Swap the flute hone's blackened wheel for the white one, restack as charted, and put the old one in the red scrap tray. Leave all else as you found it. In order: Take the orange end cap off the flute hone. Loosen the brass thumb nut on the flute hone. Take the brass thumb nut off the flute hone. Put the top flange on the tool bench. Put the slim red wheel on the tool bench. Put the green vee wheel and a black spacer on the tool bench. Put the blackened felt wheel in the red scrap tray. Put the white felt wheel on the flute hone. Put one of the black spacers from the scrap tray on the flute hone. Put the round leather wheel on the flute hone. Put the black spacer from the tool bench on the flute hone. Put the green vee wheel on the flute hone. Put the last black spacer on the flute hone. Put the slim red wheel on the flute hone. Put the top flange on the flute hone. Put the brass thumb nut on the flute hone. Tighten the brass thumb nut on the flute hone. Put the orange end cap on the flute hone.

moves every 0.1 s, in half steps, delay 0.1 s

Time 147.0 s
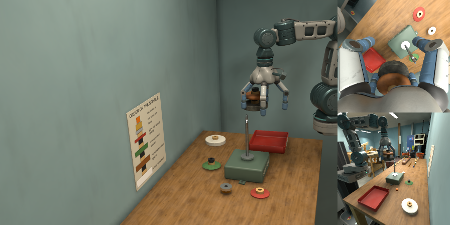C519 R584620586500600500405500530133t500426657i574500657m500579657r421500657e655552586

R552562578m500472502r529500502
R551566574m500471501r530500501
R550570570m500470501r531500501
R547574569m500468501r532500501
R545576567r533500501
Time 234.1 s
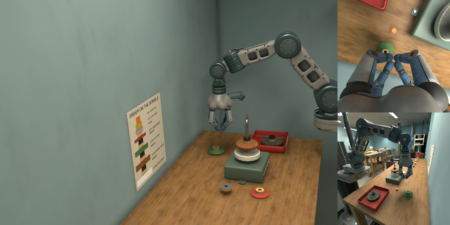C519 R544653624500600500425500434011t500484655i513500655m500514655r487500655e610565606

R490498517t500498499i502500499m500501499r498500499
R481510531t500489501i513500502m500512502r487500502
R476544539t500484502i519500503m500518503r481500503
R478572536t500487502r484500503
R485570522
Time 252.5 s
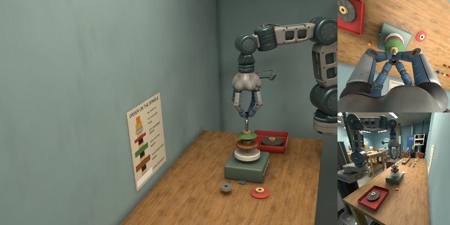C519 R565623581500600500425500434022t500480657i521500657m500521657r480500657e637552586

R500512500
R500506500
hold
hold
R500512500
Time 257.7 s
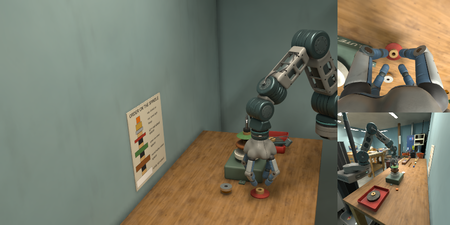C519 R567673537500600500425500434045t500468657i532500657m500532657r468500658e616559562

R500550500
R500530502
hold
hold
hold
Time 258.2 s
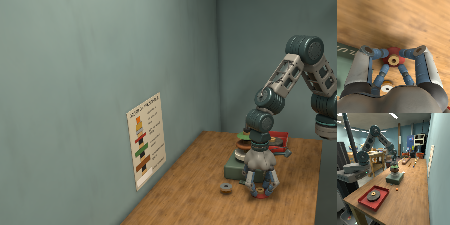C519 R567681538500600500425500434045t500468657i532500657m500532657r468500658e610563559

Rt500506500i495500500m500494500r506500500
Rt500512500i489500500m500488500r512500500
Rt500512500i489500500m500488500r512500500
Rt500498500i489500501m500501500r499500500
Rt500504498i494500497m500493497r507500497
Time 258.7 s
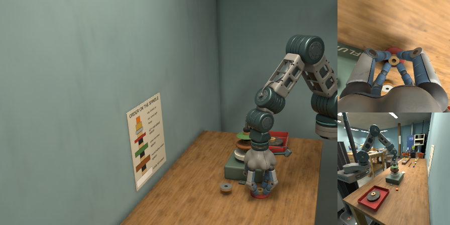C519 R567681538500600500425500434027t500477658i524500657m500524658r477500658e610563559

Rt500509495i489500493m500486493r513500493
Rt500514494i485500490m500480491r521500490
hold
hold
R500480502i486500493
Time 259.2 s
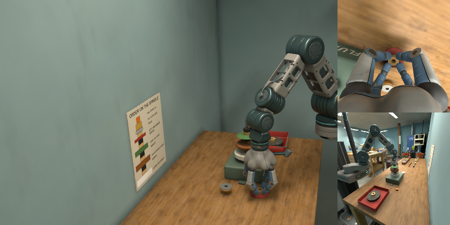C519 R567681538500600500425500434024t500479656i520500656m500522657r477500657e610563559

R499456506
R499430515
R499414523
R499404529
R498400533
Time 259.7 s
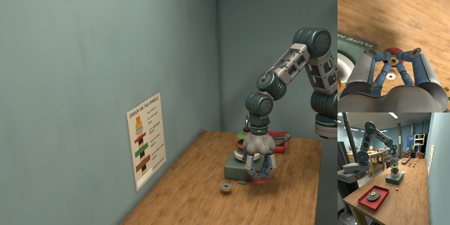C519 R567665541500600500425500434024t500479656i520500656m500522657r477500657e618558564

R498400535
R499400537
R498402542
R497404546
R496406550
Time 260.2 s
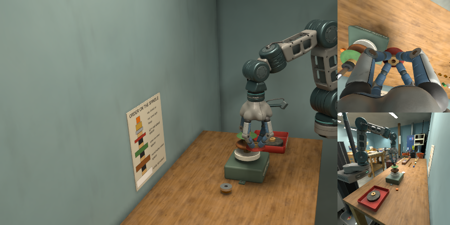C519 R566638551499600500425499434024t500479656i520500656m500522657r477500657e631553574

R497408554
R496416563
R497426573i487501494m501482491
R495450583
R494476588
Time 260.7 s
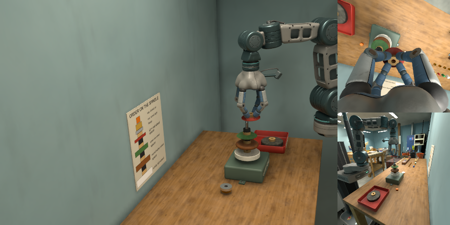C519 R565616568500600500425499434024t500479656i520500656m500522657r477500657e636552581

R494504571
R497522546
R499520521
hold
hold
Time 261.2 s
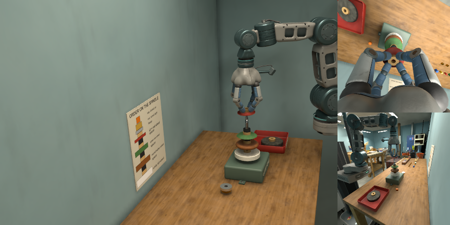C519 R565618581500600500425500434024t500479656i520500656m500522657r477500657e637552586

hold
hold
R502510500
R503518497i487501494m501482491r519501491
R503518497i487501494m501482491r519501491
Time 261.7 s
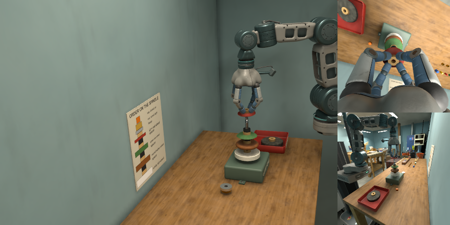C519 R565619581500600500425500434024t500479656i520500656m500522657r477500657e637552586

R502514500i487501494m501482491r519501491
R500512502i487501494m501482491r519501491
R500510502i487501495m502482491r519501491
R500506500i487501495m502482491r519501491
Ri487501494m502482491r519501491
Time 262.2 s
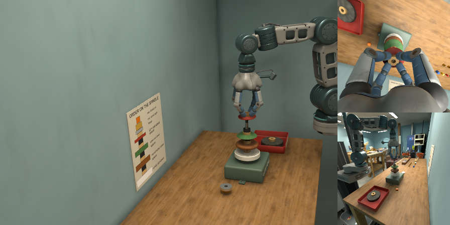C519 R565622581500600500425500434024t500479656i521500656m500522657r477500657e637552586

Ri487501494m502482491r519501491
Ri488501494m502482491r519501491
Ri487501494m502482491r519501491
R502504500i487501494m502482491r519501491
R504502501i488501494m502482491r519501491
R502502501i488501494m502482491r519501491
R501502504i488501494m502482491r519501491
R497504503i488501494m502482490r519501491
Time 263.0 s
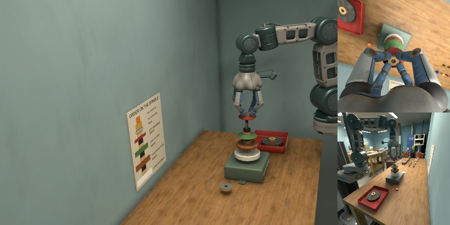C519 R565622581500600500425500434024t500479656i521500656m500522657r477500657e637552586

R495504503i487501494m502482490r519501491
Ri487501494m502482491r519501491
R498504500i488501494m502482491r519501491
Ri488501494m503482491r519501491
Ri488501494m503482491r519501491
Ri488501494m503482491r519501491
R498504499i488501494m503482491r519501491
R497502497i488501495m503482491r519501491
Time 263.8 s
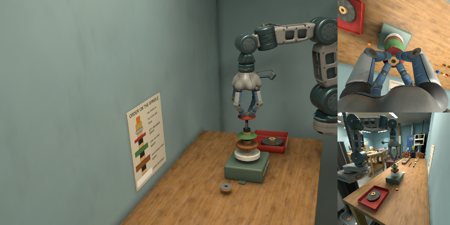C519 R565622581500600500425500434024t500479656i521500656m500522656r477500657e637552586

R499502494i488501495m503482491r519501491
R503500495i488501495m503482491r519501491
Ri487501494m503482491r519501491
Rt500506498i492501497m503487494r513501495
Rt500507497i491501496m503485493r515501493
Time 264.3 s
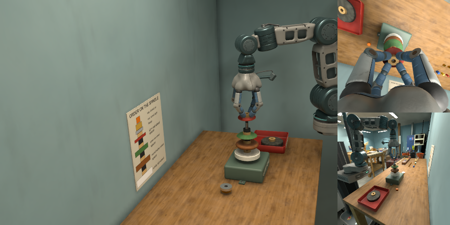C519 R565623580500600500425500434024t500479656i521500656m500522656r477500657e637552586

Rt501509497i489501495m503483492r517501492
R500502498t501510496i487501494m503482491r519501491
R500514498i487501494m503482491r519501491
R501526498m502491495r514501493
R500536500t500509496i491500495m500489495r516500492
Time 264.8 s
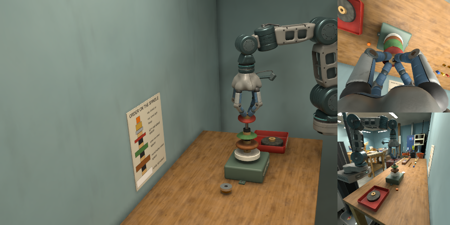C519 R565623580499600500425500434017t500480656i516500654m500516654r480500656e637552586

R501534498
R501520498t500506497i493500496
Ri496500498m500495498
R501508498
hold
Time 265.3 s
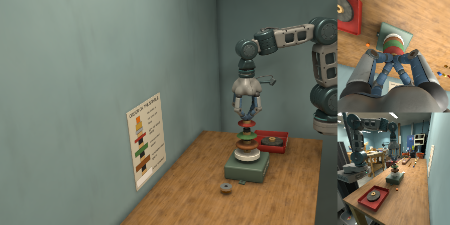C519 R565627581499600500425500434007t500484654i510500651m500510651r484500654e636552586

hold
R500504498
R500500498
Rr512500494
R501502498
R501504498
R503504497
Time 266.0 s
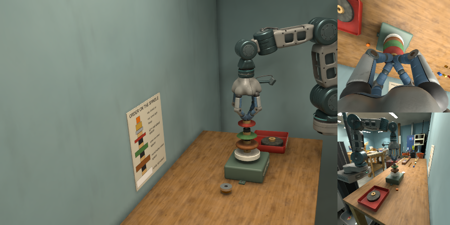C519 R565627581500600500425500434007t500484654i511500651m500510652r484500655e636552586

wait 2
R503506497
R501508498
hold
R501508498
hold
Rt500505498
hold
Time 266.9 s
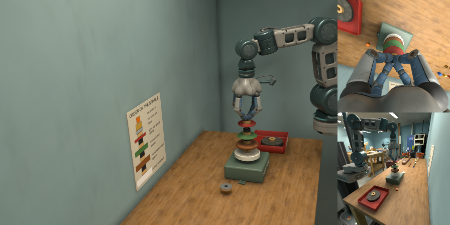C519 R565627581499600500425500434007t500484654i510500651m500510652r484500655e636552586

R501504496
R501500494
R501502496
hold
R501504498
R502504500
hold
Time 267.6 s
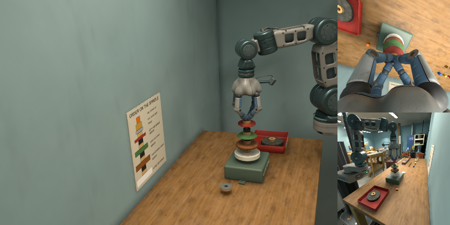C519 R565627580500600500425500434007t500484655i510500651m500510652r484500655e636552586

R502504500
R502506500
R501508498
hold
R501508498
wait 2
R504504499
R504500499
hold
R501502498
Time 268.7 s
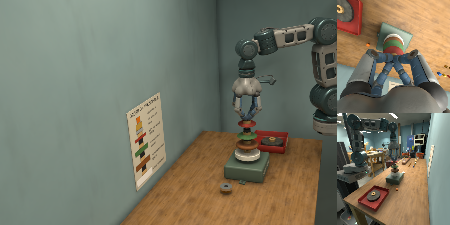C519 R565627580500600500425500434007t500484655i510500651m500510652r484500655e636552586

R501504498
hold
R500504498
hold
R501506498
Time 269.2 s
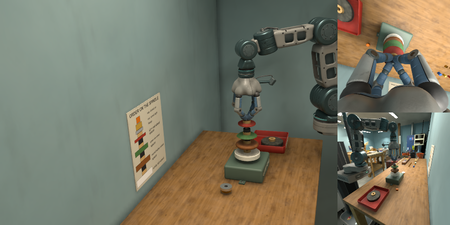C519 R565627580500600500425500434007t500484655i510500651m500510652r484500655e636552586

R501508498
hold
R501508498
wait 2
R500504500
R500500500
hold
R501502498
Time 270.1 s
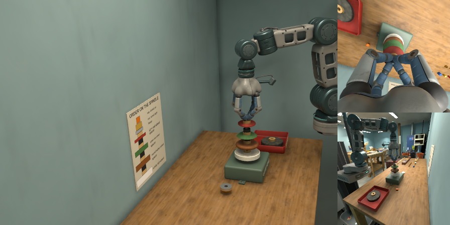C519 R565627580500600500425500434007t500484655i510500651m500510652r484500655e636552586

hold
R503504497
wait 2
R503506497
R501508498
hold
R501508498
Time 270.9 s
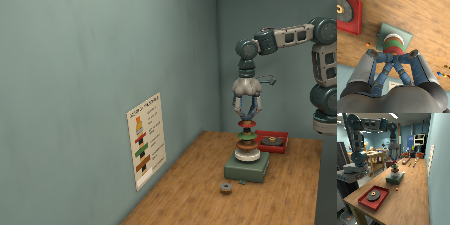C519 R565627580499600500425500434007t500484655i510500651m500510652r484500655e636552586

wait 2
R501504496
R501500496
hold
R501502498
hold
R502504500
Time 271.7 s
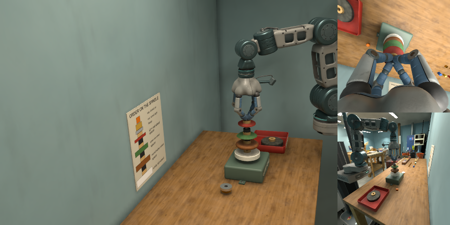C519 R565627580500600500425500434007t500484655i510500651m500510652r484500655e636552586

hold
hold
R502506500
R501508498
hold
R501508498
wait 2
R502504500t500503499i498500499m500498499r506500497
R502498500t500499500i500500501m500500501r500500499
R500496502t500498500i502500500m500502500r498500500
R500496502t500495500i504500500m500504500r496500500
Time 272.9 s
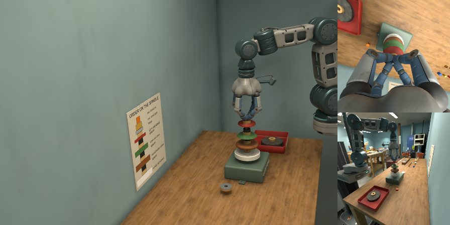C519 R565627580500600500425500434008t500484655i510500652m500511652r484500655e636552586

Rt500488501i514500502m500514502r488500501
R500498502t500488502i516500504m500517504r487500502
Rt500490502i515500504m500516504r489500502
Rt500494501i510500503m500510503r493500501
Rt500497501i507500502m500506502r496500501
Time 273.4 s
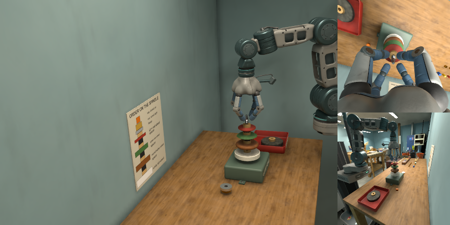C519 R565627581500600500425500434036t500471657i525500655m500526655r472500656e636552586

Ri504500502
hold
Rt500499500
R500496500t500494500i507500500m500507500r494500500
R500478500
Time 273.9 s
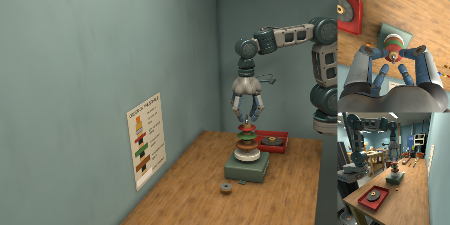C519 R565627581500600500425500434045t500468657i532500657m500532657r468500657e636552586

R500456500t500495500r494500500
R500450498
R494456493
R477474471
R459494448
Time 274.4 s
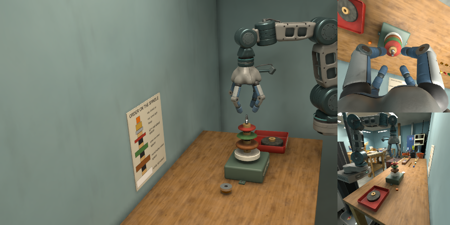C519 R564616580500600500425500434058t500462657i539500657m500538657r461500657e636552586

R449524432
R446550429
R449570434
R455582441
R461590448
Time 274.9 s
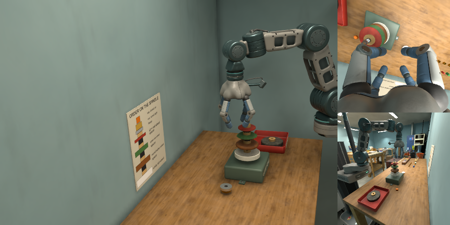C519 R550627562501600500425501434058t500462657i539500657m500539657r461500657e622555577

R464594453
R467598457
R470600460
R473600463
R474598469
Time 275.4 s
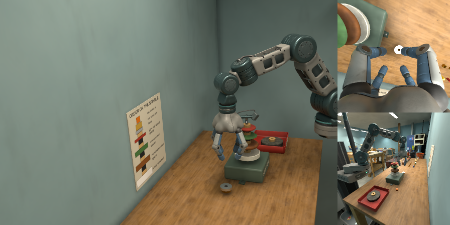C519 R541653550501600500425501434058t500462657i539500657m500539657r461500657e608563569

R480582476
R488560484
R495530495
R500510500
hold
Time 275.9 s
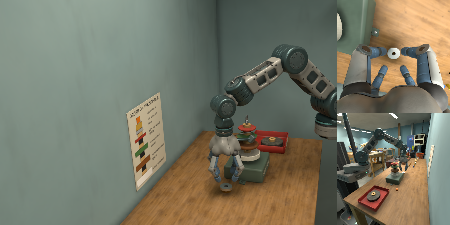C519 R537669546500600500425500434058t500462657i539500657m500539657r461500657e599571564

hold
hold
R500522500
R500546500
R498558500
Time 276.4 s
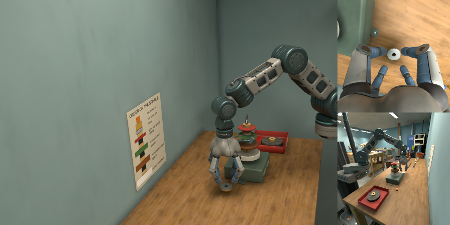C519 R538670546500600500425500434058t500462657i539500657m500539657r461500657e599571564

R500552500
R500530502
hold
R500500500
hold
hold
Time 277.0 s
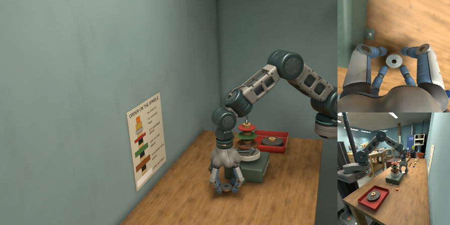C519 R537681546500600500425500434058t500462657i539500657m500539657r461500657e595575563

hold
Rt500512500i489500500m500489500r511500500
hold
Rt500512500i488500500m500489500r512500500
Ri495500500m500495500r505500500
Rt500503499i497500499m500496499r503500499
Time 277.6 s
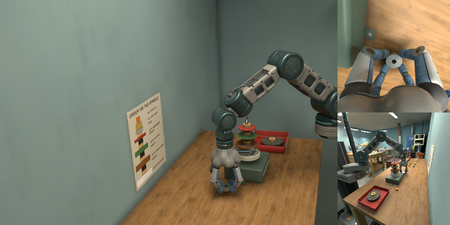C519 R537681546500600500425500434040t500472658i530500658m500531658r470500658e595575563

Rt500507496i490500495m500489495r510500495
Rt500512494i483500492m500482492r517500492
Rt500513494i481500492m500480491r518500492
R500488502m500481492
R503470503
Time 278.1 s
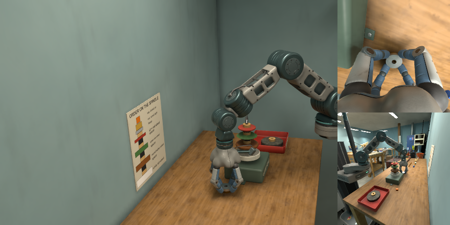C519 R538681546500600500425500434038t500473657i529500657m500530657r472500657e595575563

R506448509
R512426516
R515410521
R520404524
R523404527
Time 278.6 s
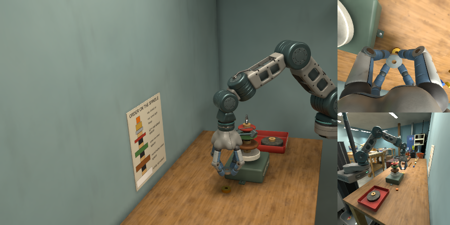C519 R540663549499600500425499434038t500473657i529500657m500530657r472500657e602568566

R523404529
R524404533
R525406537
R530408540
R533412543
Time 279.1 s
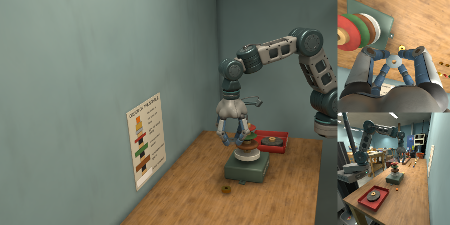C519 R547637558499600500425499434038t500473657i529500657m500530657r472500657e615558573

R536418549
R542426556
R548444563
R552472570
R546500565
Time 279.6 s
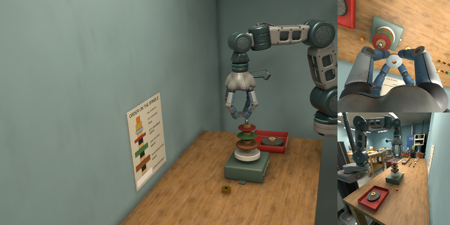C519 R557619570499600500425499434038t500473657i529500657m500530657r472500657e629553581

R534520545
R520522524
R508512508
hold
hold
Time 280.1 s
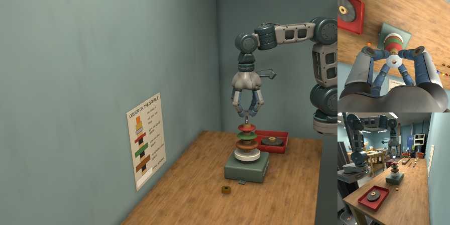C519 R565622581500600500425500434038t500473657i529500657m500530657r472500657e637552586

hold
R500508500
R500518502
R500520502
R500514502
R500512500
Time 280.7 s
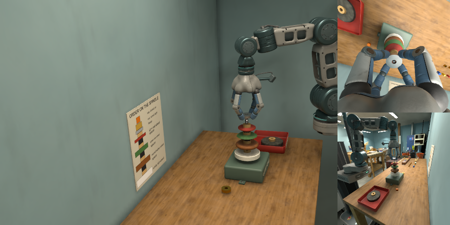C519 R565625581500600500425500434038t500473657i529500657m500530657r472500657e636552586

R500510500
R500506500
hold
hold
R500512500
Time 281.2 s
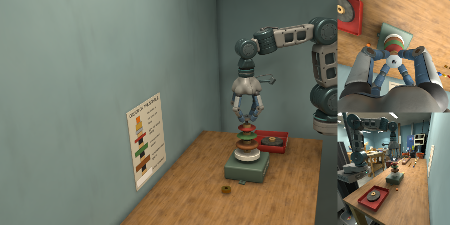C519 R565627581500600500425500434038t500473657i529500657m500530657r472500657e636552586

R500524500
R500528500
R500522500
R502512500
hold
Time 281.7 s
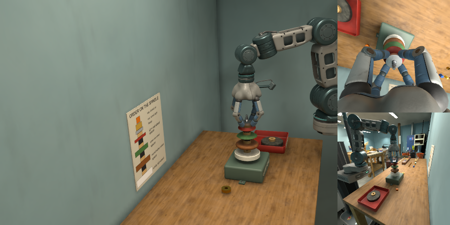C519 R565632581500600500425500434038t500473657i529500657m500530657r472500657e635552586

R500500500t500511495i483501492m500480491
hold
hold
hold
Rt500506498i491500497m500490496r509500497
Rt500500501i500500501m500501500r499500500
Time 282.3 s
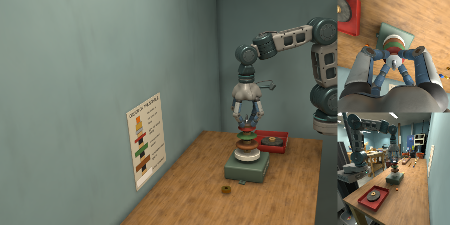C519 R565632581500600500425500434038t500473657i529500657m500529657r472500657e635552586

Rt500498500i502500500m500502500r498500500
R500498500t500496500i504500500m500504500r496500500
R500480500t500493499i506500499m500505500r494500500
R500458500i506500500m500505500
R502440500t500496500i503500500m500503500
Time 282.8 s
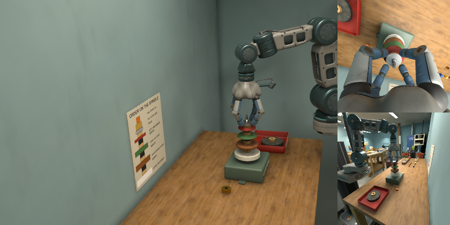C519 R565629581500600500425500434049t500467657i534500657m500534657r466500657e636552586

R498434499m500501500
R486446483500494500500
R473468463500486500500
R457498440500478500500
R446524429500474500500
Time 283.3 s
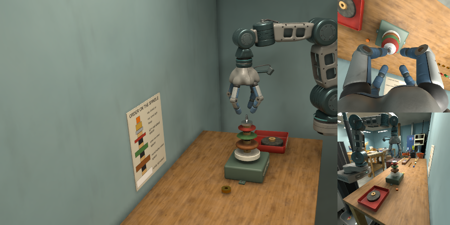C519 R561617576500600500429500429053t500464657i536500657m500536657r464500657e634552584

R444550429500472500500
R449566434500472500500
R455578441500474500500
R461584448500474502500
R464590453500472502500
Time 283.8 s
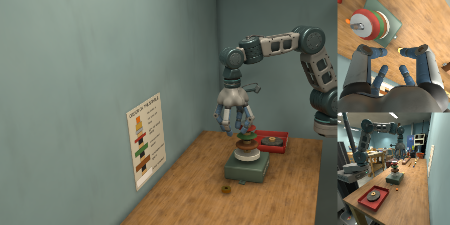C519 R547632558501600500449501414053t500464657i536500657m500536657r464500657e618557576

R469594458499472502500
R472598461499472502500
R476598467500472502500
R479596474500474502500
R483590481498476500500
